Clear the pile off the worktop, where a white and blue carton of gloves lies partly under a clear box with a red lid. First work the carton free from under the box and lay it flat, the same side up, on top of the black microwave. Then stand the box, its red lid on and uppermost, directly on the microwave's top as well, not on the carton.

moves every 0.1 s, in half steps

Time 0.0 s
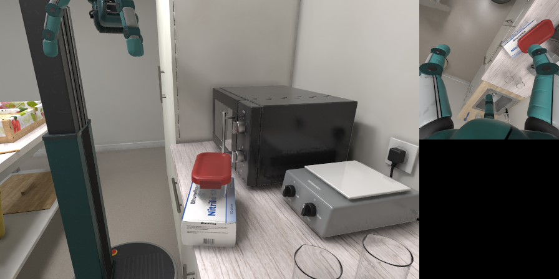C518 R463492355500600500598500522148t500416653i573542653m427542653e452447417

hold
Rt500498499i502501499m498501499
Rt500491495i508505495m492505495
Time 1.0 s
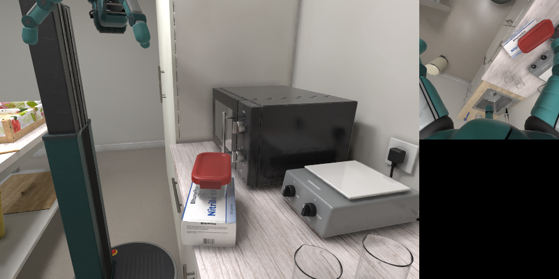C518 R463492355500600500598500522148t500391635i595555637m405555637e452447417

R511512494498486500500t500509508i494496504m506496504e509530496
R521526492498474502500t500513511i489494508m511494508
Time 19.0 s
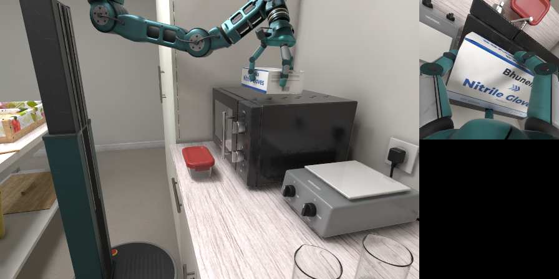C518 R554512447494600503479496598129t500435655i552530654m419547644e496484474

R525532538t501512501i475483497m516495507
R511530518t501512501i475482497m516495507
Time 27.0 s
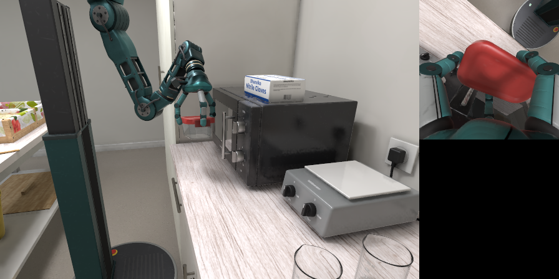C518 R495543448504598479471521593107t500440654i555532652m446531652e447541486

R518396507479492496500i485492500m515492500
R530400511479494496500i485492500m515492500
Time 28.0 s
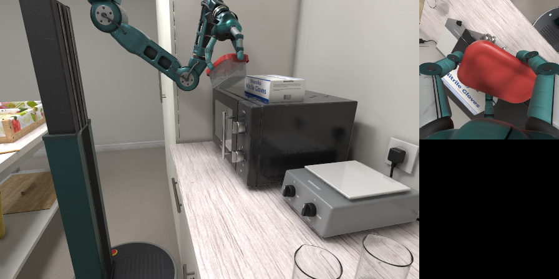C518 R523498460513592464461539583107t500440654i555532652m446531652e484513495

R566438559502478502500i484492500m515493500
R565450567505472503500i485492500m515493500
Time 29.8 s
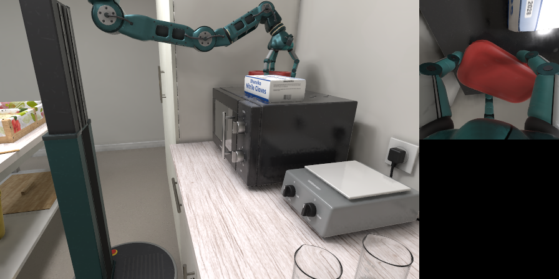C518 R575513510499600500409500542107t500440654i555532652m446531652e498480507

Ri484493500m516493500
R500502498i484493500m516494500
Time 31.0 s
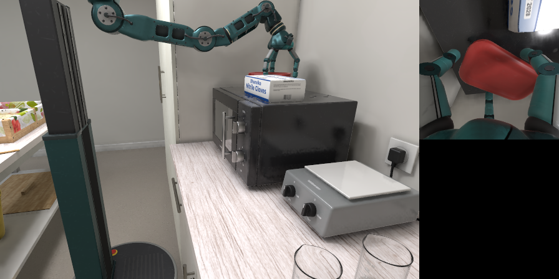C518 R575511509500600500409500542125t500431653i563536652m438536652e499479507

R498436500t500494499
R494418499
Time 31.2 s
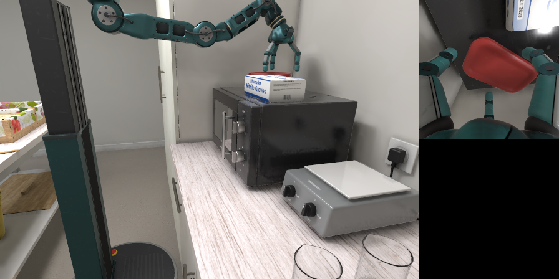C518 R574504509500600500409500542130t500427653i564537652m436537652e499475507

R484412499
R473416497t500499500
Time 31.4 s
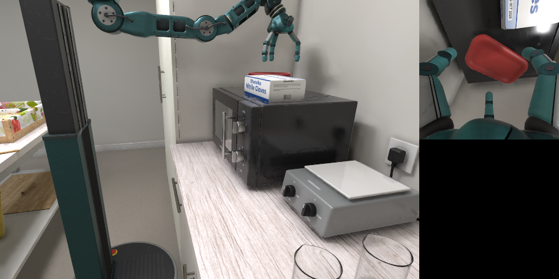C518 R572494509500600500409500542131t500427653i564537652m436537652e500470507

R461434497
R455452496
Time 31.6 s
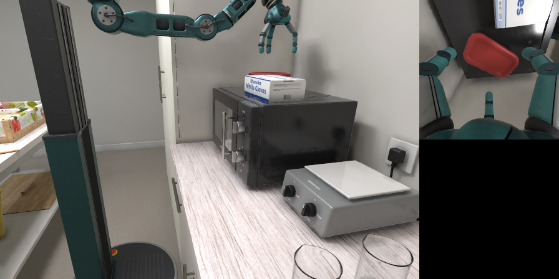C518 R568488509500600500409500542131t500426653i564537652m436537652e500469507

R457470496
R467480496
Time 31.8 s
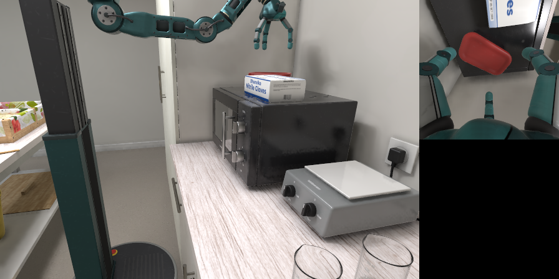C518 R564485509501600500409501542131t500426653i564537652m436537652e500472508

R481492497
hold
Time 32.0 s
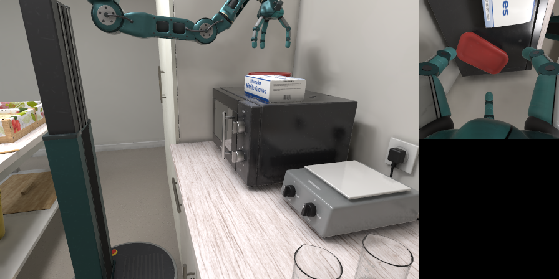C518 R562484508500600500409500542131t500426653i564537652m436537652e500473508

hold
R500500500
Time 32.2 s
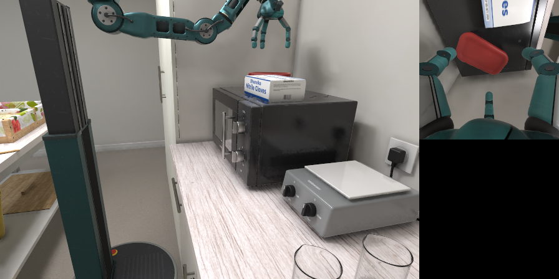C518 R562484508500600500409500542131t500426653i564537652m436537652e500473508

hold
hold
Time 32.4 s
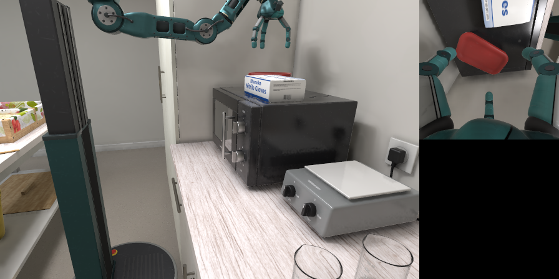C518 R562484508500600500409500542131t500426653i564537652m436537652e500473508

hold
hold
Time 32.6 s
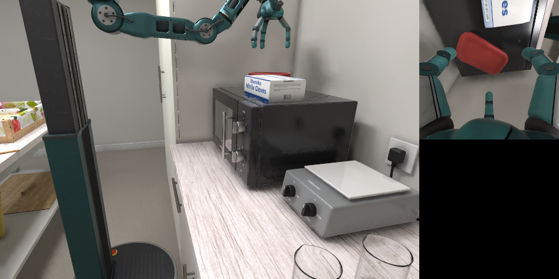C518 R562484508500600500409500542131t500426653i564537652m436537652e500472508

hold
hold
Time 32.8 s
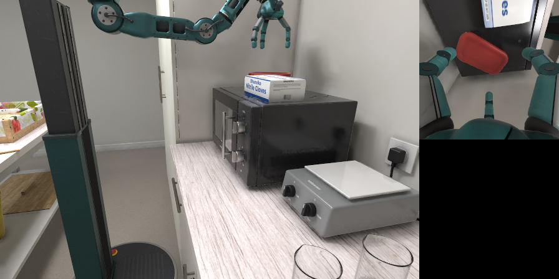C518 R562484508500600500409500542131t500426653i564537652m436537652e500472508

done
